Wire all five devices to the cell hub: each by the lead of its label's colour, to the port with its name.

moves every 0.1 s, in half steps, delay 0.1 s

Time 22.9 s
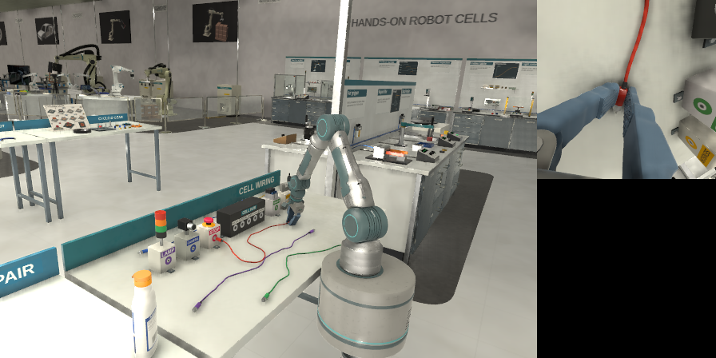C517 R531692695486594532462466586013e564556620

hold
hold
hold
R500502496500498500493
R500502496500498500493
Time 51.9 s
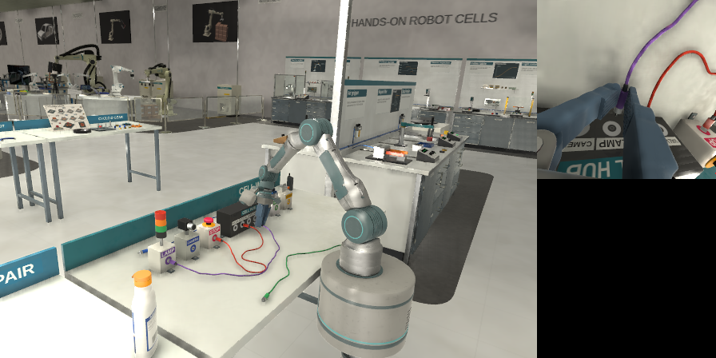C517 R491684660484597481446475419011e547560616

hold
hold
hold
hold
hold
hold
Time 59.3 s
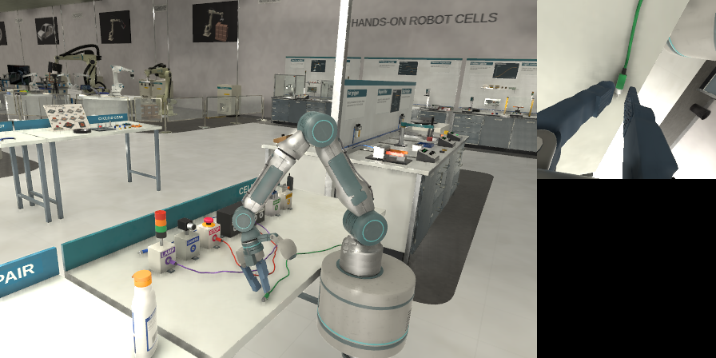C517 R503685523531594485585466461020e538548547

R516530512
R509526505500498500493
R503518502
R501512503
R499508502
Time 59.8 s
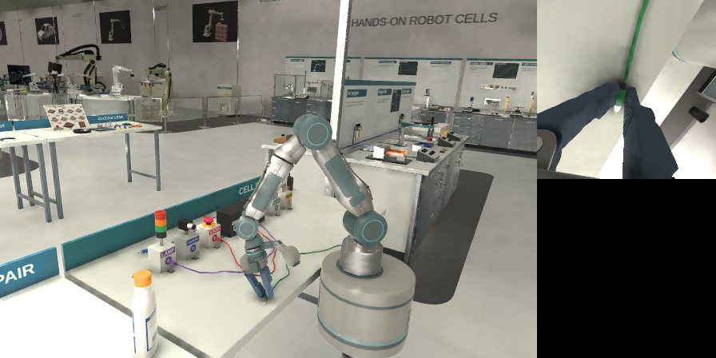C517 R505691524532594486586465462013e534551547

R499506502
R502504501
hold
R502502501500500500494
R502502501500500500494
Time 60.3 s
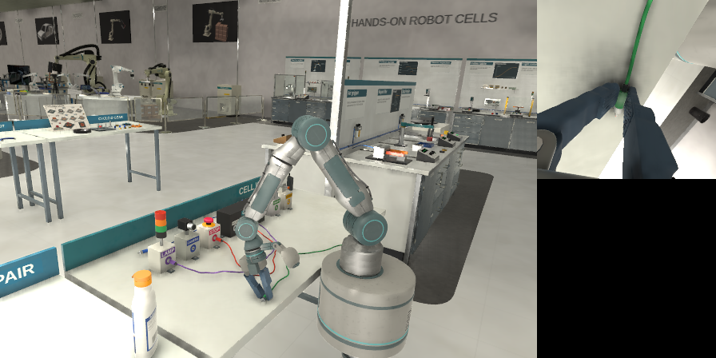C517 R504692524531594486586466462013e534552547

R502502501500500500494
hold
hold
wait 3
R502490501
R502478504500502500500
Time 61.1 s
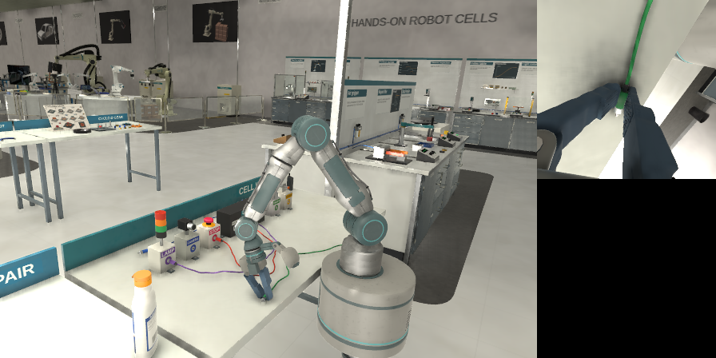C517 R504692525532594486586465462011e534551547

R501456514500510500500
R498442531501518503500
R491446555501528503500
R487462573501534503500
R483476583502538501500
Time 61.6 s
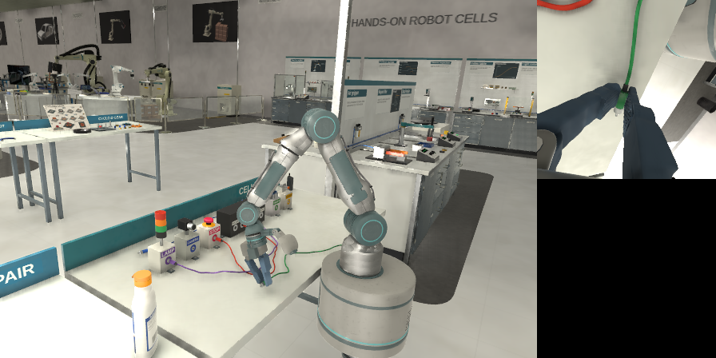C517 R502681535527594480578466447011e542545555

R484482586503538502500
R486486587503538502500
R486488587504538505500
R486490587505538503500
R483494588505538503500
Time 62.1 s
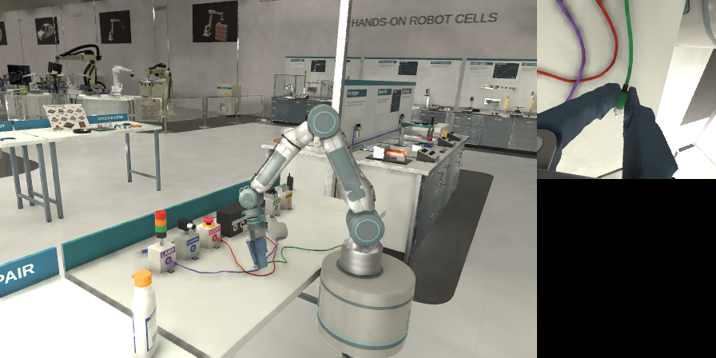C517 R498678557517595474556469423011e547543566

R483496588503538502500
R483498588503538502500
R483498588503538502500
R483498588506538501500
R483500588506538501500
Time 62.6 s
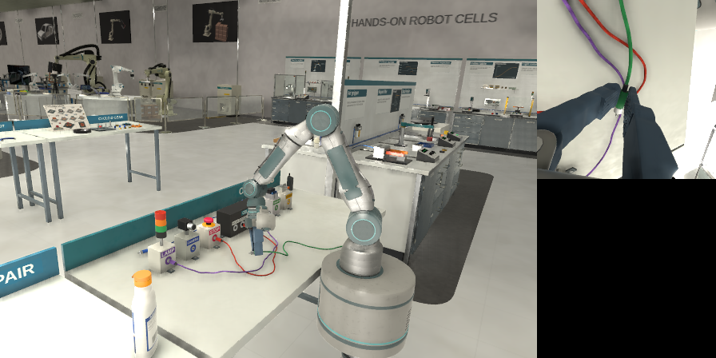C517 R492677579507596472527471408011e547544577

R483500588506538501500
R482500589504538500500
R484500590504538500500
R485502589506538501500
R483504588506538501500
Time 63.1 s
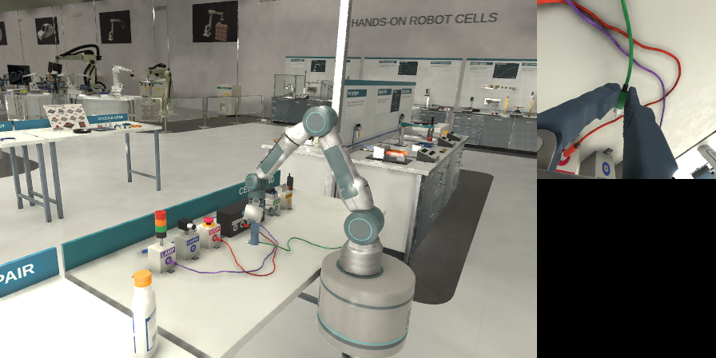C517 R488678603497597474494474404011e547547586

R484506586504538500500
R483508588504538500500
R483510588504538500500
R481512587505536499500
R480514581505536499500
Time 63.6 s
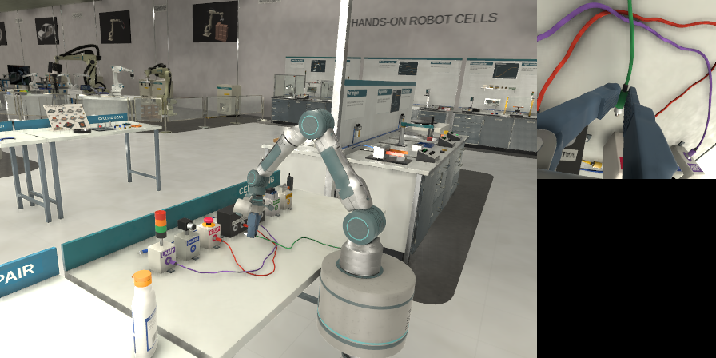C517 R483681625490597479462477410011e544552597

R477514575505534499500
R475514557504526500500
R474512540503514502500
R483506518503506502500
R492498505
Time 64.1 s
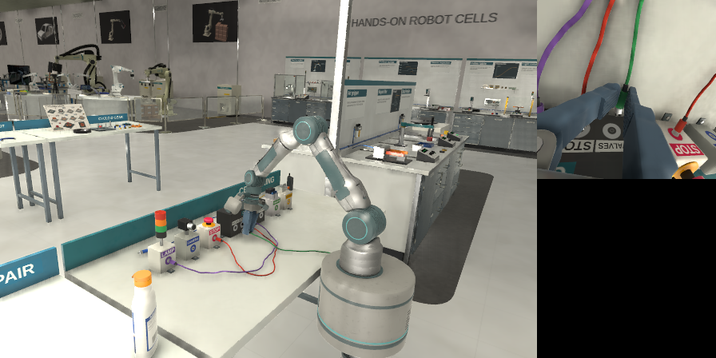C517 R477684639487598484446479419011e540557604

hold
hold
hold
hold
R500498496
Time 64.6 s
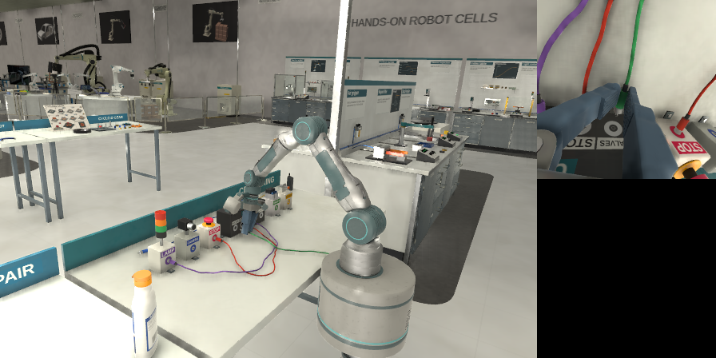C517 R477684639486598485446480419011e540557604

R501498494
hold
hold
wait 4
R490494506
R480492514
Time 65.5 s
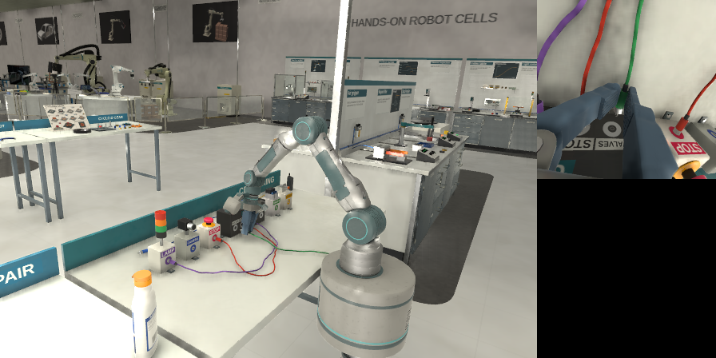C517 R476684639486598485446480418011e540558604

R476494516
R481496512
R486496508500500500500
R490496506
R491498504
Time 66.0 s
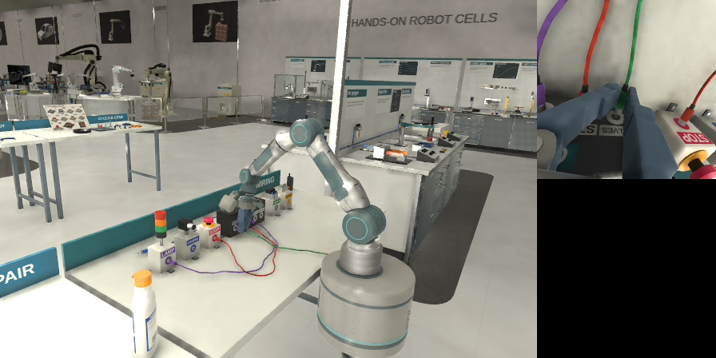C517 R471683643487598484446480418011e537560606

R494498503
R492498505
R489496507
R486496508
R485496510
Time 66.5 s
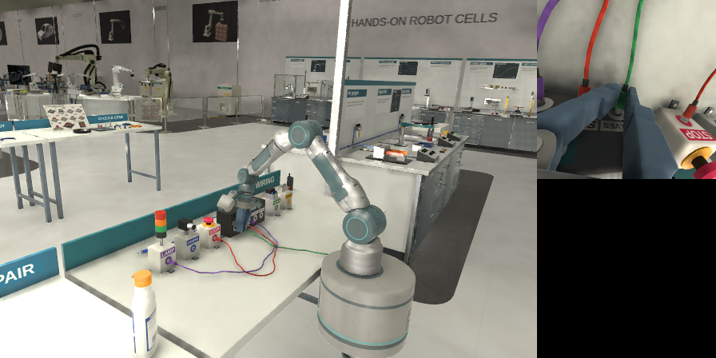C517 R469684644488598484446479419011e535562607

R489496507
R491496507502500504500
hold
hold
R495496501503500502510
R499498497503500502506
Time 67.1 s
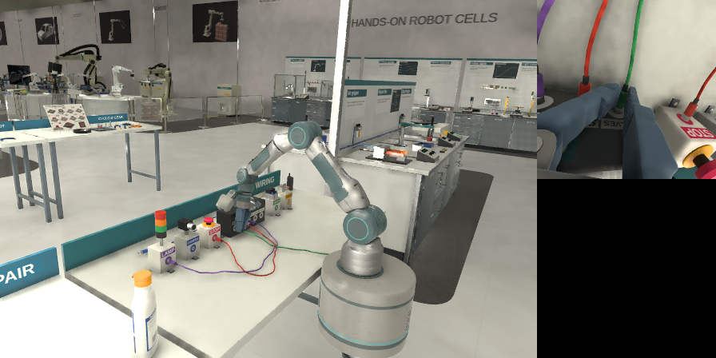C517 R469683644487598484445479419013e535563607

R500498496
hold
hold
hold
hold
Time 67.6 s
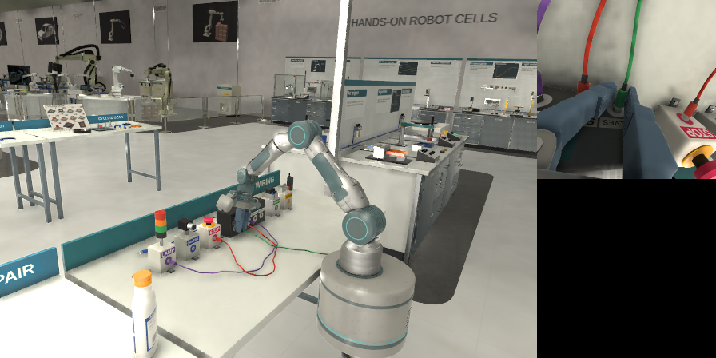C517 R469684644487598485446480418018e536562606

hold
R508478498
R517460499
R540446498499504502500
R564448498499510502510
R589462506497514501500
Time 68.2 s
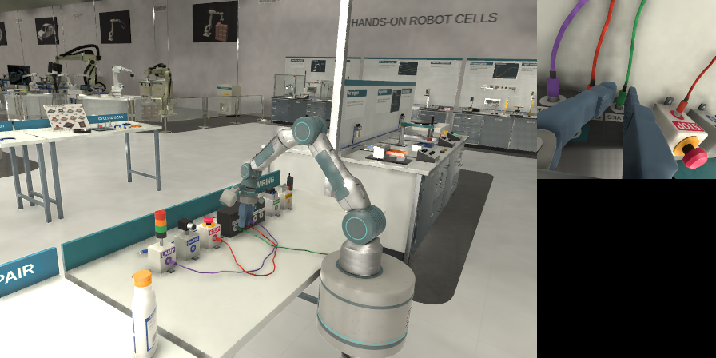C517 R476675644485598485443479420018e543555603

R606482516497518501500
R613496525497518501500
R613500529497518501500
R611500528496518500500
R612502527497518501500
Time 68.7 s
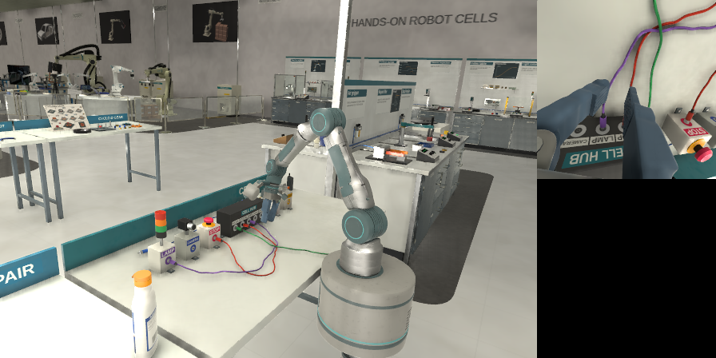C517 R504673650481597484432476431028e559548603

R612502527497518501500
R614502528497520501500
R614502528497520501500
R614500528497518501500
R612500527497518501500
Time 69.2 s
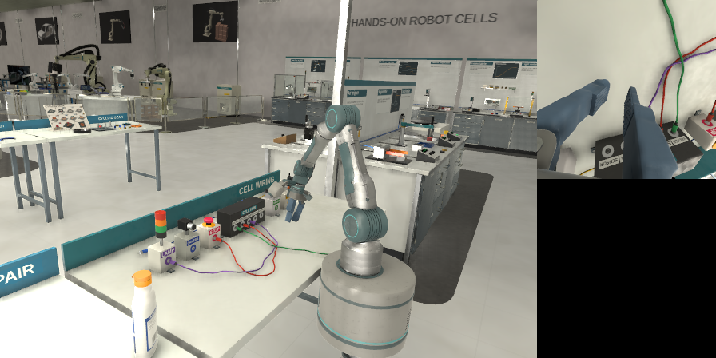C517 R532674658476596485422472444028e573545605

R611502528498518499500
R611502528500518500500
R613502529499518502500
R613502529499518502500
R613502529497520501500
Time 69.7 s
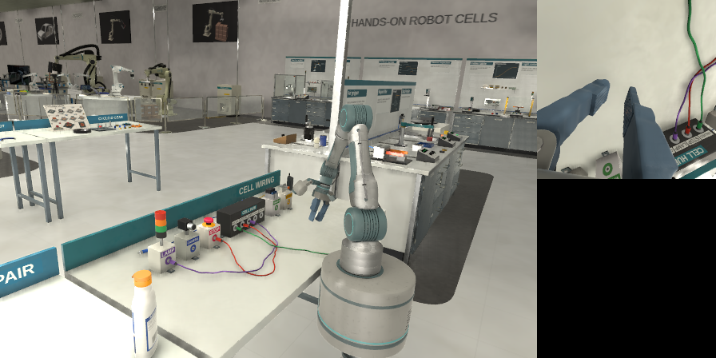C517 R561675666472595488415469458028e586545609

R613502529497520501500
R613502529497518501500
R613502529500518500500
R613502529500518500500
R613502529499518502500
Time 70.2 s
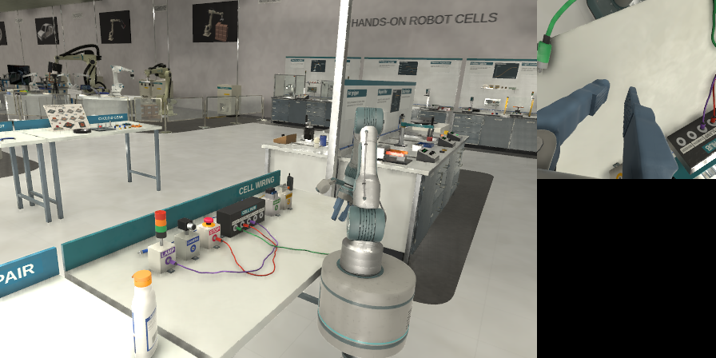C517 R590676674468594491409467474028e599548613

R610504530499518502500
R600508527500516500500
R585514522500514500500
R556522515500510500500
R531526507
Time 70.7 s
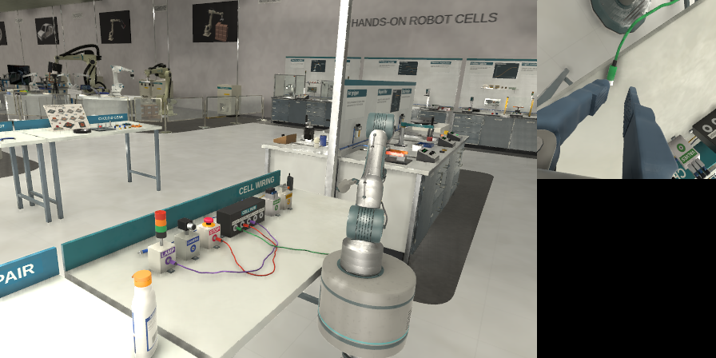C517 R613680681465593495408464487028e612554619

R511518502
hold
hold
hold
R496508484500502500493
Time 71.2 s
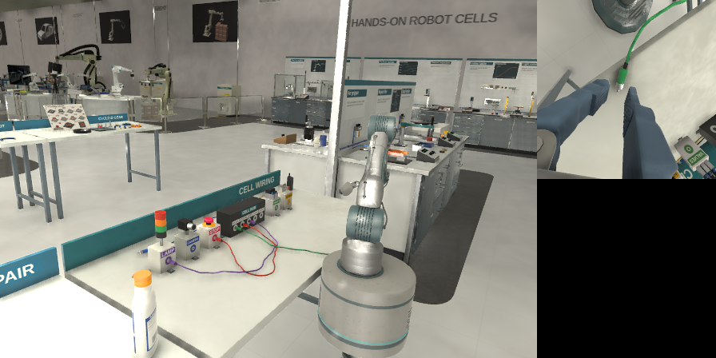C517 R614682681465594495407465487028e613555620

R494518471
R492526467
R494528475501500498500
R496528486
R500524493500500500493
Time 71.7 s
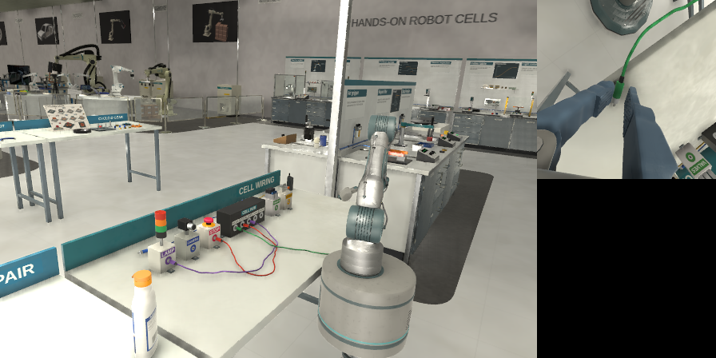C517 R613689676466594495407466487016e613556621

R502518497
R502512497
R503506499
R503506499
R503504499
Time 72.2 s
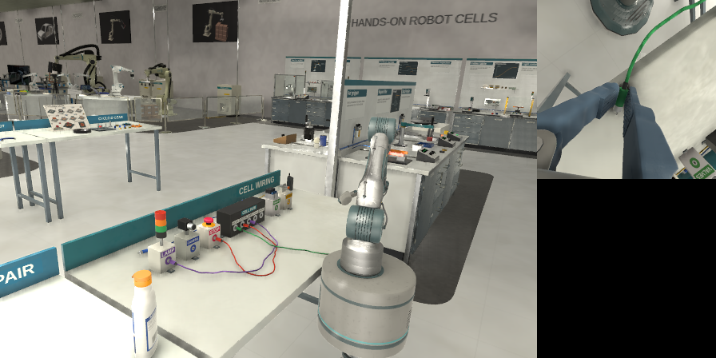C517 R613692676466594495407465487013e614558623

hold
R501502498500500500494
R501502498500500500494
R501502498500500500494
hold
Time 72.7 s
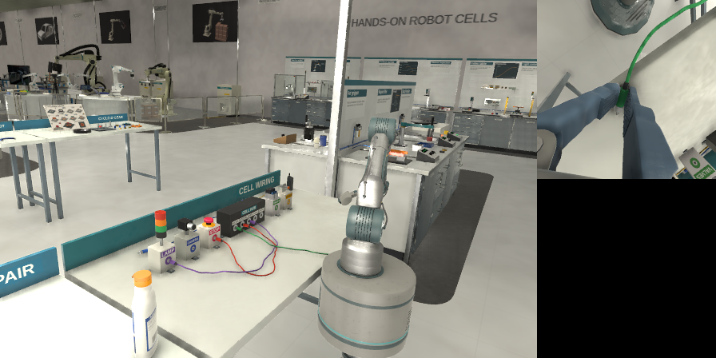C517 R613692676465594496407465487012e615558623

hold
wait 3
R499492497
R498478499
R485452502500494500500
R466436510501486503500
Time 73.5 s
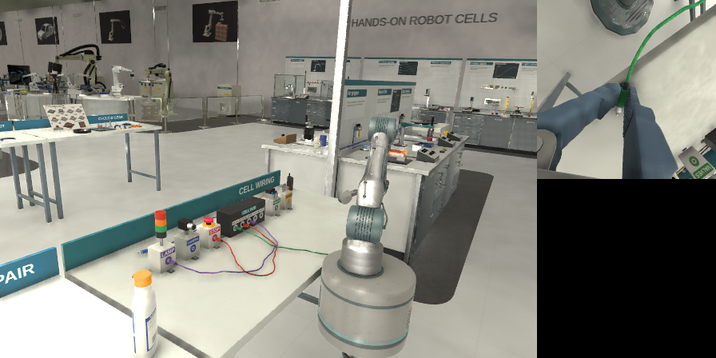C517 R612688676465594495407465486012e613556621

R437440523500478504500
R414458535498476508500
R401472541498474508500
R399482540498472508500
R398486539499472509500
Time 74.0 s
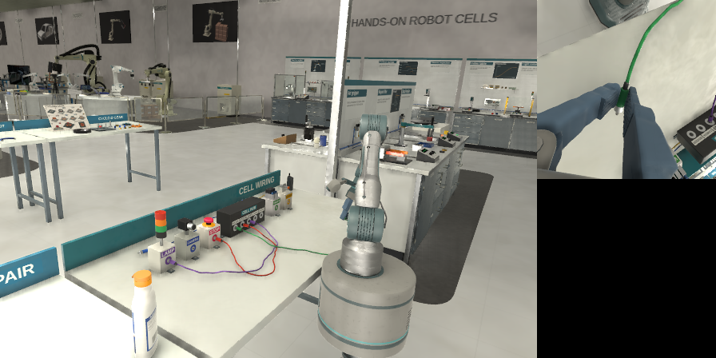C517 R589678686463592484415460465012e602556624

R398492539499474509500
R399494540498474508500
R399496540498474508500
R399498540497474510500
R400498539497474510500
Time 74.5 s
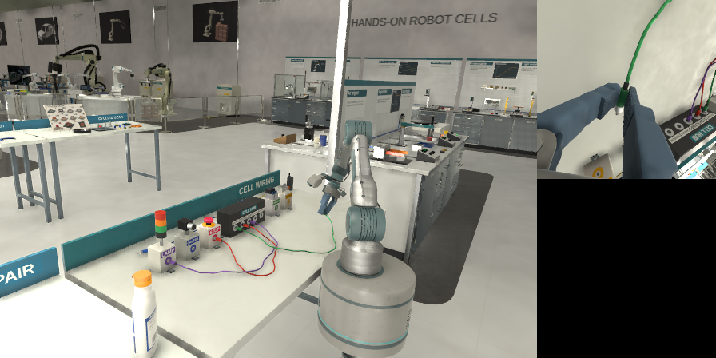C517 R562677697462589473429454447012e590564634

R402502540498474508500
R401506541499474506500
R402510540496474507500
R405514539496474507500
R413516537496476507500
